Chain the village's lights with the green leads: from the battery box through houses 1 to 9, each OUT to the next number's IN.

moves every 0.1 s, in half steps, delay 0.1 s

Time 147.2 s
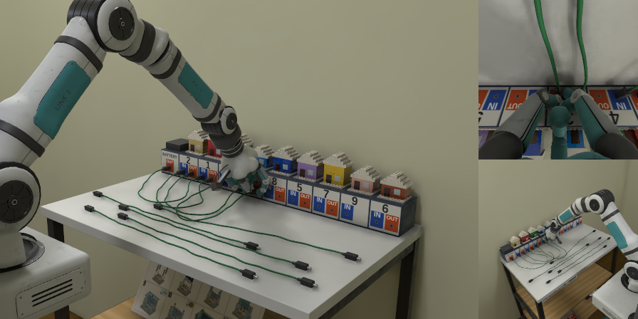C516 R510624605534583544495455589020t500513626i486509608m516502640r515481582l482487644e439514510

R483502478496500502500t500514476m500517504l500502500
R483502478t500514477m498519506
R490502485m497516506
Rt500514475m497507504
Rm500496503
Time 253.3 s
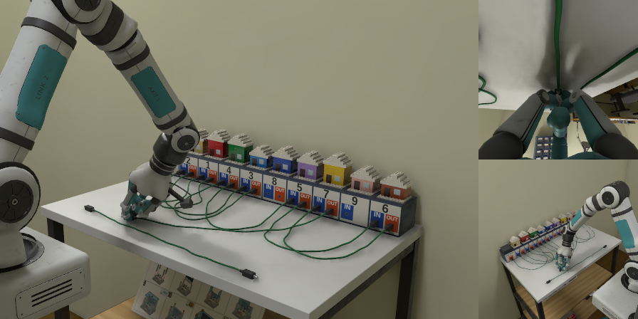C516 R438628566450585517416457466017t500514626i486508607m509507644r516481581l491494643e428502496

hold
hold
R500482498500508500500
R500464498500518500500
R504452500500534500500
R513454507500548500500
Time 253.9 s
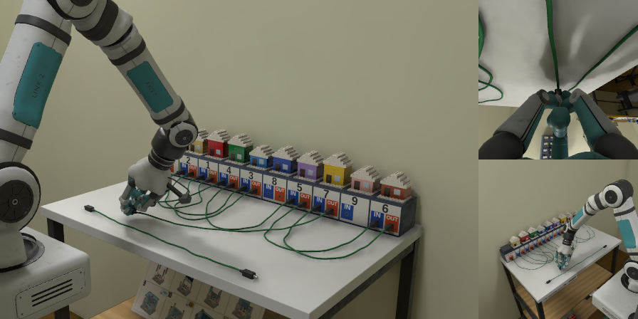C516 R438624566452585521413457474017t500514626i486508607m509507644r516481581l491494643e426500493

R533468524500558500500
R549486543500564502500
R559498554500566502500
R561500557500566500500
R565500555502566498500
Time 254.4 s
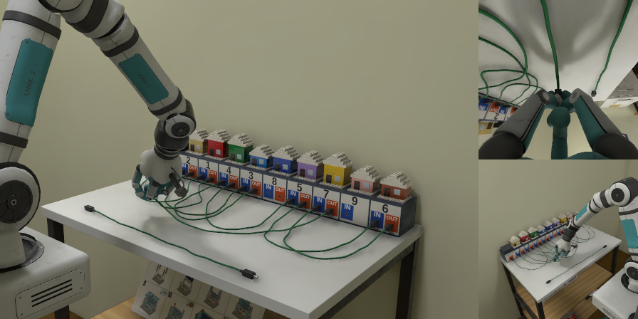C516 R449619576470585544413457524017t500514625i486508607m509507644r516481581l491494643e423497487

R568498550502566498500
R579498541502566500500
R590498532502566500500
R605500518502566500500
R616498509504564498500
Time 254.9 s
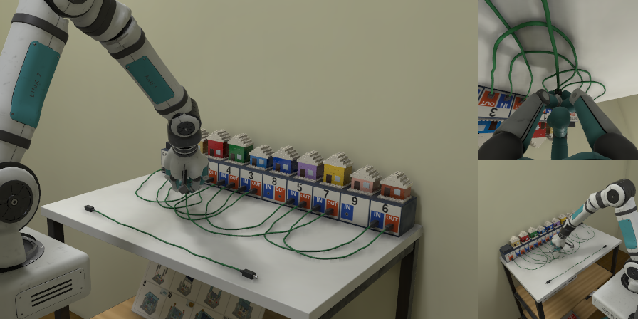C516 R475619589504585553447456573017t500514626i486508607m509507644r516481581l491494643e427500492

R613498503504558498500
R600498498502552498500
R588498498502546498500
R578500499502538498500
R573508504502532498500
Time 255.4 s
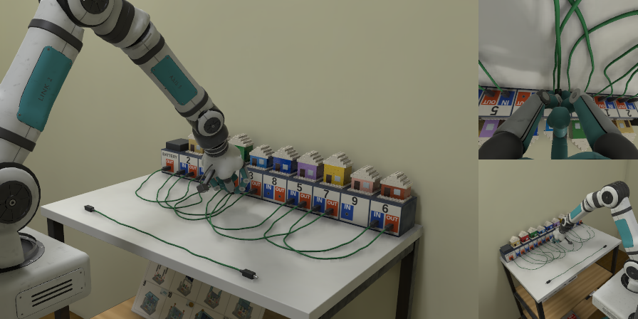C516 R501619589528583548484455588017t500514626i486508607m509507644r516481581l491494643e433504497

R568516510500526498500
R550522514500516500500
R532522514
R515514508
hold
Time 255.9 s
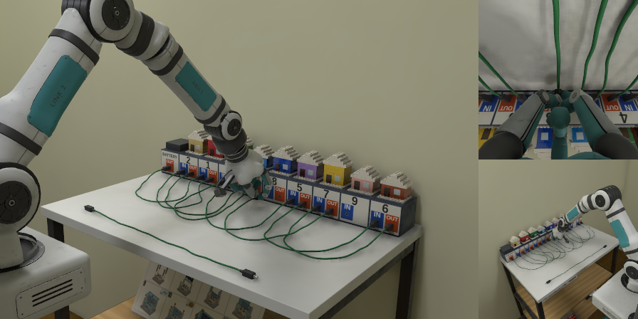C516 R513624593534583544495455589017t500514625i486508607m509507644r516481581l491494643e439510503

R500496498
hold
hold
hold
R507496505500500498500
R512494513
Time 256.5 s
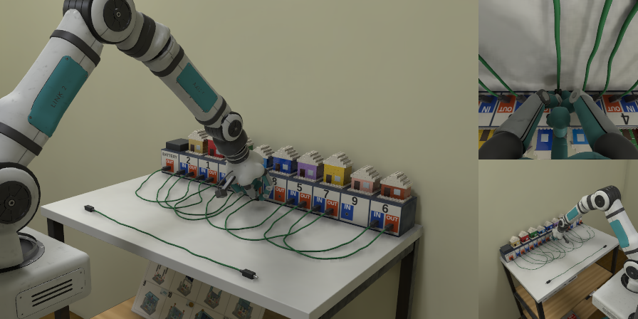C516 R514624593534583544495455589017t500514625i486508607m509507644r516481581l491494643e440511504

R512496515
R509498511
R509498509
R509496509
R509498511
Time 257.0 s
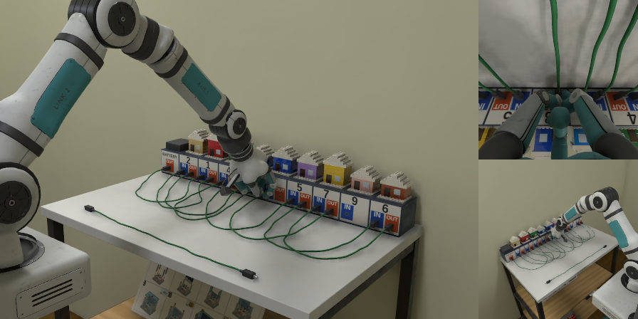C516 R517624597535583544495455589017t500513626i486508607m509507643r516481581l491494643e441513506

R509500511
R512500513502500500500
R514500514
R512500513
hold
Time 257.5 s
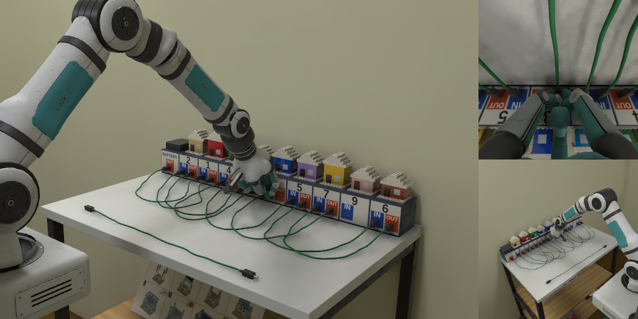C516 R518624599534583544495455589017t500514626i486508607m512502641r516481581l494490641e443515507

R502500500
R497500492
R497500492
hold
R500498498
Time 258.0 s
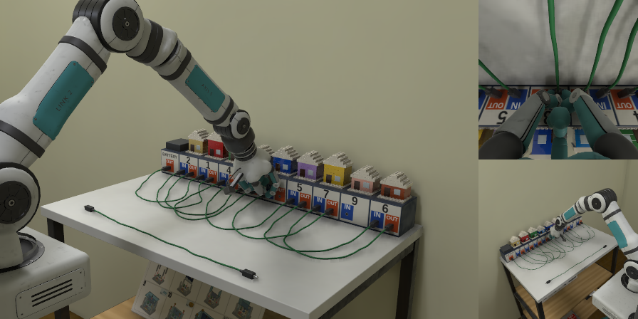C516 R518624599535583544495455589017t500514625i486508607m510505642r516481581l492492642e442514507

hold
Rm496500496l501503496
Rt500514475m506509500l490497500
Rt500514474l490498500
Rm506509499l490497499
Rt500514476m502506502l494500502
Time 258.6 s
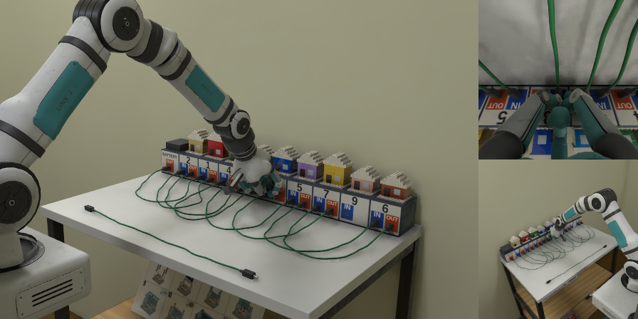C516 R518624599535583544495455589022t500514625i486508607m514512642r516481581l484491642e442514507

Rm498502504l499502504
Rm495498503l504504503
Rm496498503l503503503
Rt500514475
Rt500514474
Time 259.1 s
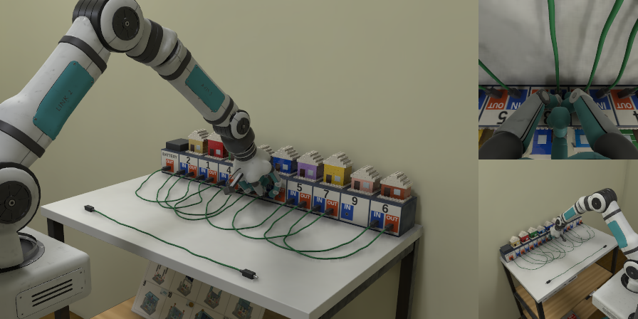C516 R518624599535583544495455589022t500514625i486508607m512515647r516481581l482494646e442514507

Rm499500500
Rt500514476
hold
R498496496
R488486483498500502500
R474474471496498502500
R451470463496488502500t500515474
R429478464496476502500
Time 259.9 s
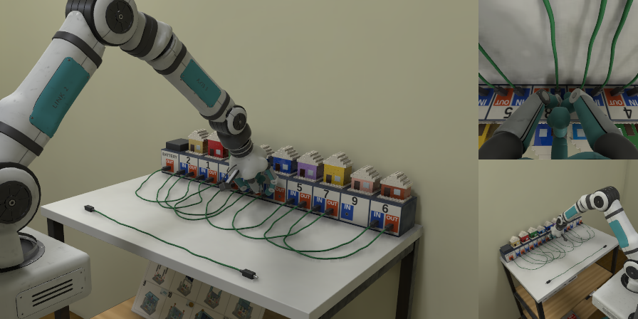C516 R512620594532584544492456590022t500514625i486508607m511515646r516481581l483494646e438509502

R416488472498468502500t500514476
R413496478500462500500t500514477
R407500481500458500500
R399498480498454500500
R387498477498448502500t500514475
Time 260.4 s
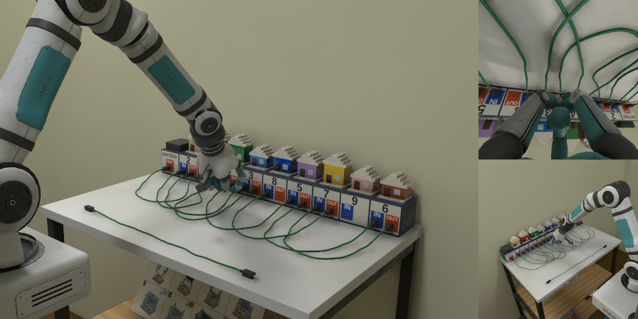C516 R487619588515585551462458582022t500514626i486508607m511515646r516481581l483494646e429501494

R378498476500444502500t500514473
R374500476500442500500t500514474
R370500477500440500500t500514476
R370498477500440502500
R370498477500440502500
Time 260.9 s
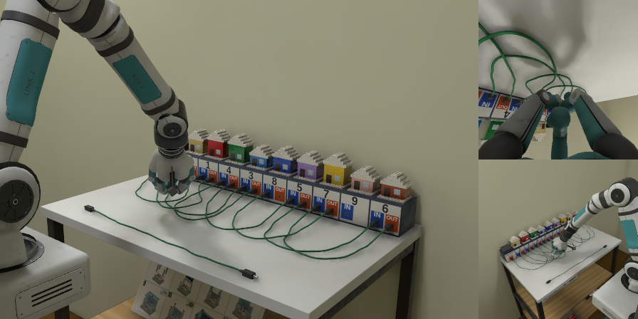C516 R453619583488585551426458552022t500514626i486508606m511515646r516481581l483494646e420497487

R368498477500440500500
R371500479500440500500
R381498480498444502500t500514474
R397498482498452502500
R424498487500464502500t500514476
